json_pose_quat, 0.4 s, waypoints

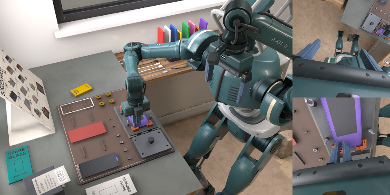R 421 -188 45, 0 0 -100, -98 18 0, 9. L 347 177 436, 0 0 -100, 0 -100 0, 110. Base. Camera 879 600 936, -42 -65 -64, -83 55 -2
{"right": {"position": [0.421, -0.188, 0.045], "rotation": [0.002, 0.640, -0.769, 0.001], "gripper": 0.009}, "left": {"position": [0.347, 0.177, 0.436], "rotation": [0.000, 1.000, 0.001, 0.000], "gripper": 0.110}, "base": [0.000, 0.000, 0.000]}

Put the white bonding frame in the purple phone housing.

{"right": {"position": [0.421, -0.188, 0.055]}, "left": {"position": [0.348, 0.177, 0.436]}}
